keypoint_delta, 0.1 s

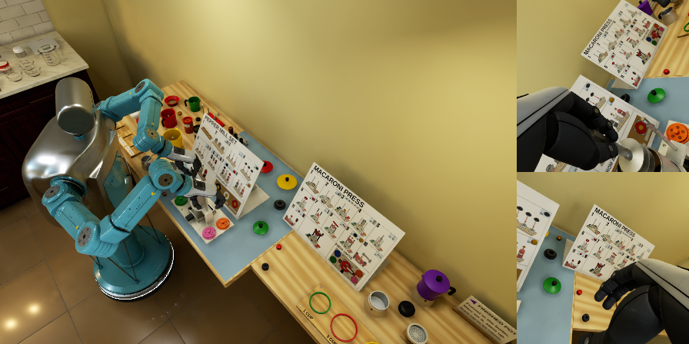R -171 875 632, 0 100 0, 99 0 17, 44, tips 15 17 124, 24 76 125, 6 76 125. L -260 927 822, 9 100 3, -98 9 -18, 0, tips 16 -41 124, 25 -55 125, 6 -56 125. Base. Camera 1199, 0 75 67, 100 0 0

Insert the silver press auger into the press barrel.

R500500500496501499504501501t500501500i500500500m500500500 L500507499499499501499499501t501486495i498507497m500508496 B500500500
